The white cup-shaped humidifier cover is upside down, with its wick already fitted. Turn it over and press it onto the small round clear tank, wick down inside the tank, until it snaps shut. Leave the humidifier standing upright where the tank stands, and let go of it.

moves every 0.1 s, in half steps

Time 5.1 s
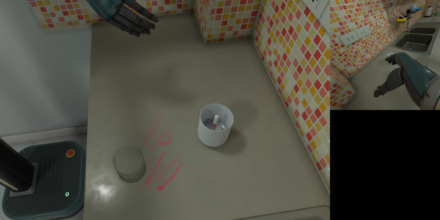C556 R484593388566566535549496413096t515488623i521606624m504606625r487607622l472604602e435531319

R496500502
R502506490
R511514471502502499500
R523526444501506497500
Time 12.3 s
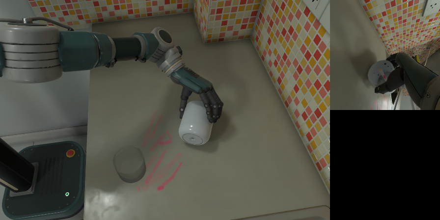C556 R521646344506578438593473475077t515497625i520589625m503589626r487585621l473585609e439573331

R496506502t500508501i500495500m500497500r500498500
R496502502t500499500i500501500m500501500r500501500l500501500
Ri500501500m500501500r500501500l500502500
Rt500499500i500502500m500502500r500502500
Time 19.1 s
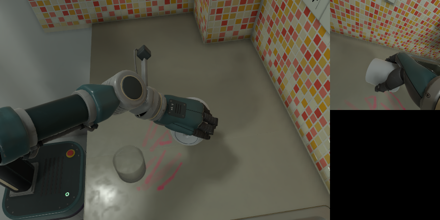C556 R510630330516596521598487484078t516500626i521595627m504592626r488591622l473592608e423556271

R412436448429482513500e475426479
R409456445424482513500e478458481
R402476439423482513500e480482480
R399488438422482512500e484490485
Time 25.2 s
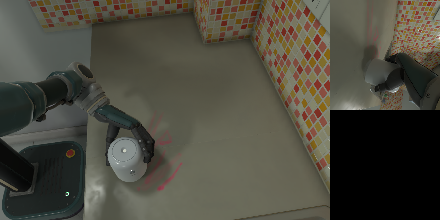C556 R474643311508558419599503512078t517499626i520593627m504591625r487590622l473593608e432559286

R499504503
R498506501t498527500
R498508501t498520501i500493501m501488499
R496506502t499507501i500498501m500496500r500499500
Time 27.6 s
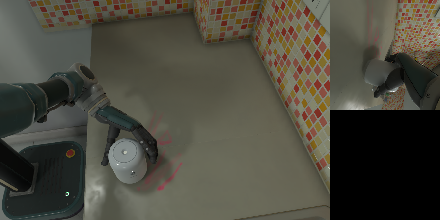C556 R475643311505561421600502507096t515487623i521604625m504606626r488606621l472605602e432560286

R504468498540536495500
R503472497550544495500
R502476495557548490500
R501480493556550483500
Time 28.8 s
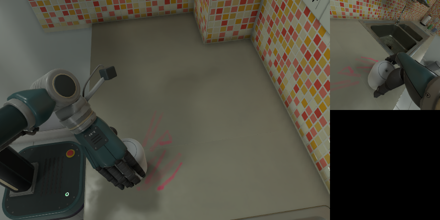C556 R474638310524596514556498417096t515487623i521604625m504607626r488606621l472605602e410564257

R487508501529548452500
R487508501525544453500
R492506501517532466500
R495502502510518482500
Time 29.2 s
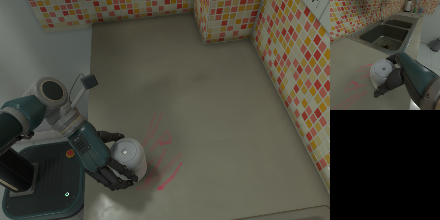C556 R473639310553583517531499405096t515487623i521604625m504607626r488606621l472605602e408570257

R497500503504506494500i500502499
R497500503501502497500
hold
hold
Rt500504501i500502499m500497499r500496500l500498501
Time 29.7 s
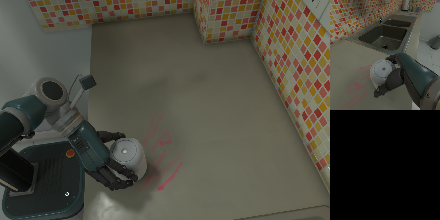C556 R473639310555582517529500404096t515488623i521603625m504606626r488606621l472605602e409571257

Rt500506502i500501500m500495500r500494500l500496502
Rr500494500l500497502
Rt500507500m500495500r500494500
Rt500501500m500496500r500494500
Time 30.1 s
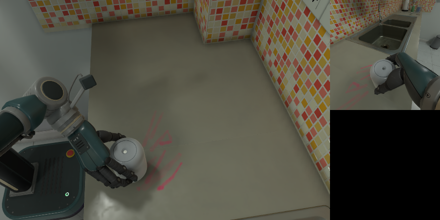C556 R473639310555582517530500404091t515496625i521604625m504600625r488598621l472601604e409571257

Rt500498500m500496500r500494500l500497501
Rm500495500r500494500l500497502
Rm500495500r500494500l500498501
Rm500495500r500494500l500501500
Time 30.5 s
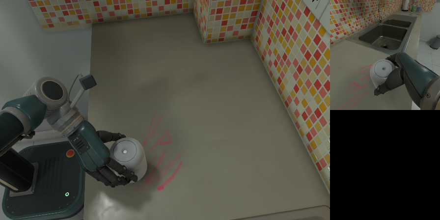C556 R473639310555582517530500404093t515492624i521604625m504595625r488591621l472598605e409571257

Rm500495500r500494500l500499500
Rt500502500i500499500m499500500r500504500l500497501
Rt500515503i500493502m500498500l500496502
Rt501528503i500486503m500495500
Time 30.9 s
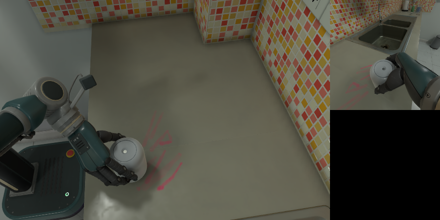C556 R473639310555582517530500404085t515497625i521600626m504594625r488593621l473594608e409571257

Rt501535501i500482503m500491499
Rt501530501m500488499r500499501
Rt501529500i499483503m500486499r500495501l500499500
Rt501521500i499488502m500489499r500496500
Rt500507501i500496501m500497500r500500499l500501500
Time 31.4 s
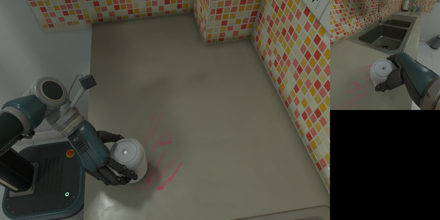C556 R473639310555582517530500404081t515501626i521599626m504594625r488590622l472593607e409571257

R498500501t500499500i500499500m500501500r500504499l500501500
Ri500501500m500502500r500505500
Rt500500501i500502500m500503500r500505500l500502499
Rt500499500i500501500m500503500r500504500l500503499
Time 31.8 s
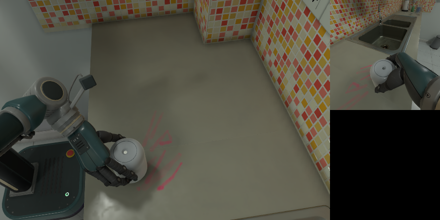C556 R473639310555582517530500404086t515498625i521601626m504595625r488594621l472595607e409571257

Rt500496499i500501499m500507500r500507500l500507497
Rt500494498i500502499m500509500r500511500l499509495
Rt500493498i500503499
Rt501493498i500505498
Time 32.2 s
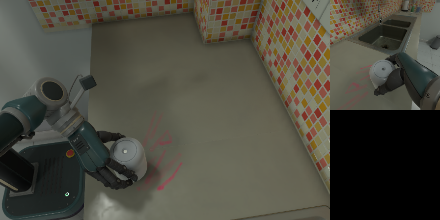C556 R473639310555582517530500404096t515491624i521602626m504605625r488606621l472601604e409571257

Rt500497499
Ri500503499
Ri500503499
hold
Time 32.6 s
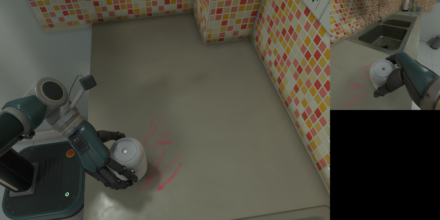C556 R473639310555582517530500404096t515488623i521605624m504606625r488607621l472601604e409571257

Ri500501500
hold
hold
hold
hold
hold
hold
hold
hold
hold
hold
hold
hold
Rl500503498
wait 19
R496494502
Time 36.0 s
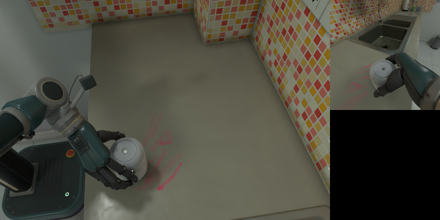C556 R473639310555582517530500404096t515488623i521604625m504606625r488607621l473601604e409571257

R496474502499500503500
R494448501498500505500e494472492
R491420500499500507500e488464488
R487402500497500508500e484460483
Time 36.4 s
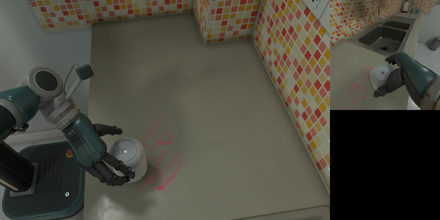C556 R473632310553583516530500404096t515488623i521604625m504606625r488607621l473601604e407566256

R485398500497500508500e484462483
R485408500497500508500e488466488
R487436501498500505500e492478493
R492464501e494488496
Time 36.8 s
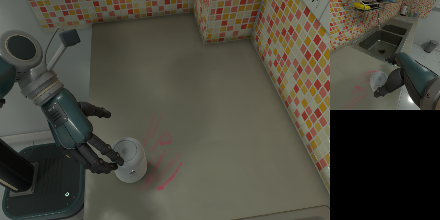C556 R470612310548586515530500404096t515488623i521604625m504606625r488607621l473602604e405560254

R496486502498500501500
hold
hold
hold
hold
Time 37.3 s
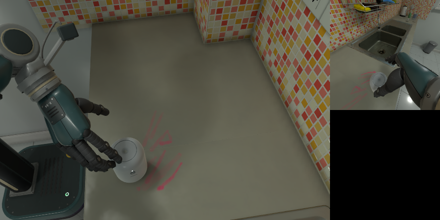C556 R470610309548587514530500404096t515488623i521604625m504606625r488607621l473602603e405559254

hold
hold
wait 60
R499518503503498497500
R503540501505496491500
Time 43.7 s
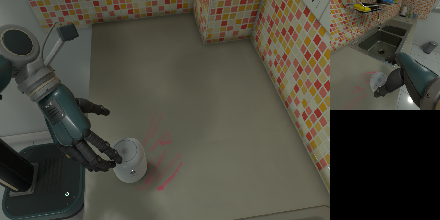C556 R470611310548586515530500405096t515488623i521604625m504606625r488607621l472603603e405560253

R506568499506494484500
R509586500507492481500
R505592502507492481500
R502586504506492484500e499528503
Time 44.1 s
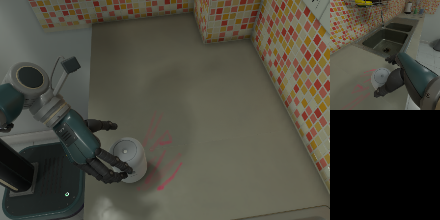C556 R472627309557580521535500406096t515488623i521604625m504606625r488607621l472603603e403566253

R499566507505494487500e523488516
R498546510503496492500e547446531
R500530504502498495500
R498520496500500496500e548430542
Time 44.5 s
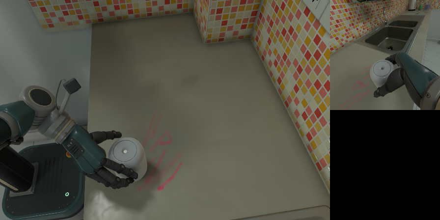C556 R473638311561575525538500407096t515488623i521604625m504606625r488607621l472603603e410561257

R495514494e539440537
Re524456524
R496504500
hold
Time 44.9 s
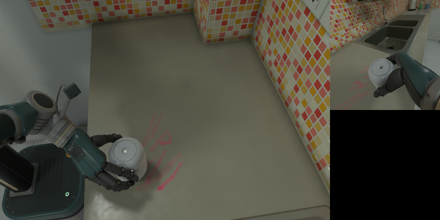C556 R472640310562574525538500407096t515488623i521604625m504606625r488607621l472603603e416553263

hold
hold
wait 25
Rt500510502i500496501m500496500r500495500l500497502
Rt500511502i500495501m500495500r500494500l500496502
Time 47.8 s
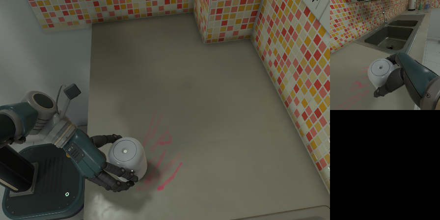C556 R472640309562574525537500407096t515489623i521603625m504605625r488606621l473602603e416553263

Ri500496500r500494500l500496502
Rt500503500i500505498m500495500r500494500l500495502
Rt501500500m500495500r500494500l499495502
Rm500495500r500494500l499495502
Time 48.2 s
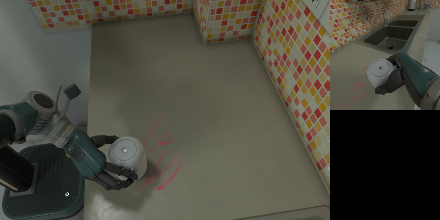C556 R472640309562574525537500407088t515495624i521599626m504598625r488597621l473592608e416553263

Rm500495500r500494500l499494501
Rm500495500r500494500l500496500
Rm500495500r500494500l500498500
Rm500495500r500494500l499502499
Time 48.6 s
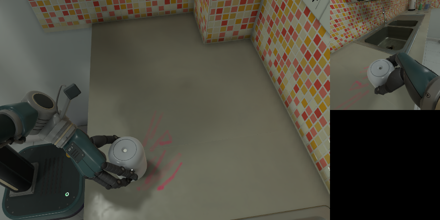C556 R472640309562574525537500407086t515495624i521599626m504592625r488590621l474583611e416553263

Rm500495500r500494500l499503498
Rm500495500r500495500
Rt500510502i500501500m500498500r499506500l499511497
Rt500524502i500494502m500496500
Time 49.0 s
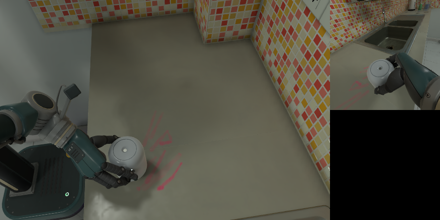C556 R472640309562574525537500407084t516495624i521599626m504589625r488585621l473584611e416553263

Rt501537499i500487502m500492499
Ri500485502m501487498r500502500
Rm501485498
Rt500530498i500488502m501484498
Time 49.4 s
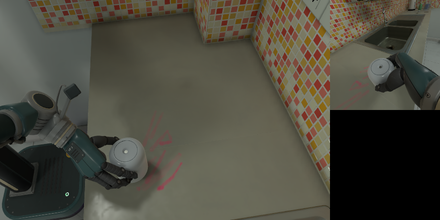C556 R472640309562574525537500407077t516502625i521596627m504592625r487592621l472593608e416553263

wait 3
Rt500520500i500492501m500490499
Rt500505500i500498500m500498500
Rt500499500i500501500m500501500r500501500
Rt500499500i500502500m500501500r500502500l500502499
Rt500499501i500502500m500502500r500503500
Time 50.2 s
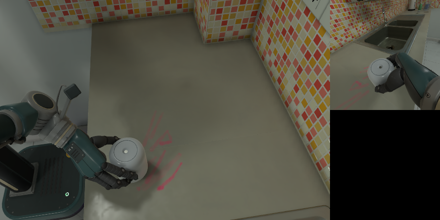C556 R472640309562574525537500407082t516499625i521599626m504593625r487593621l472593608e416553263

Rt500499501i500501500m500503500r500503500l500503499
Rt500494499i500502499m500509500r500509500l499509496
Rt500490497i500504498m500512500r500511500l500509496
Rt500490497i500506498r500509500l500508496
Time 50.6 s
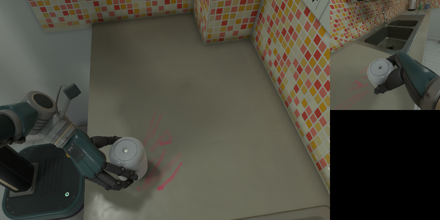C556 R472640309562574525537500407090t516494625i521600626m504600625r487599622l472598606e416553263

Rt499494498i500508497r500505500l500505497
Rt499499500i500506498
Ri500502499
hold
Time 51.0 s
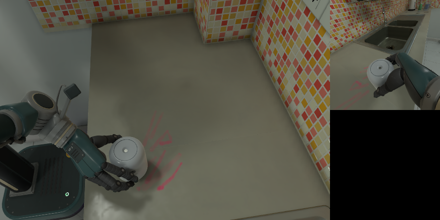C556 R472640309562574525537500407096t515487623i521605625m504606625r487607622l473603603e416553263

hold
hold
hold
R498474501498500505500e483496486
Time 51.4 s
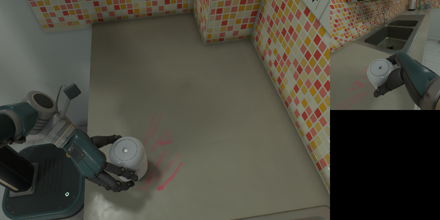C556 R472640309562575525537500407096t515488623i521602625m504606625r487607622l473603603e416553263

R499446503494502511500e469490470
R495412504493502519500e457484463
R492394506490504522500e460484465
R488390508491502524500e466488474
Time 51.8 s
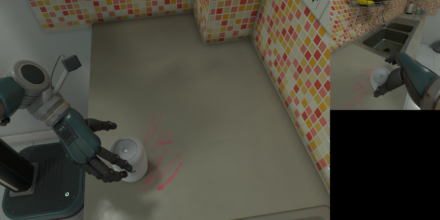C556 R472625310554582521536500407096t515488623i521602625m504606625r487607622l473603603e408550257

R488402508490502522500e480484485
R491432504493502514500
R494464505496502506500
R497486503499500503500
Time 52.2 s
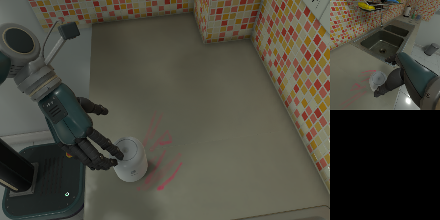C556 R470610311544588516534500406096t515488623i521602625m504606625r487607622l473603603e406547255

hold
hold
hold
hold
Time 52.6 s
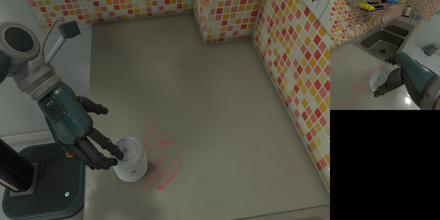C556 R470610310544588516535500406096t515488623i521602625m504606625r487607622l473603603e406547255

hold
hold
hold
hold
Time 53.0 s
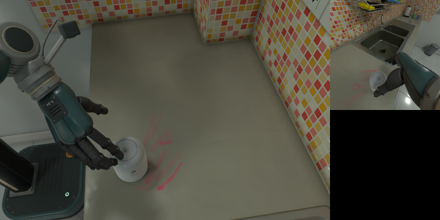C556 R470610310544588516535500406096t515488623i521602625m504606625r487607622l473603603e406547255

hold
hold
hold
hold
hold
R496498502
done
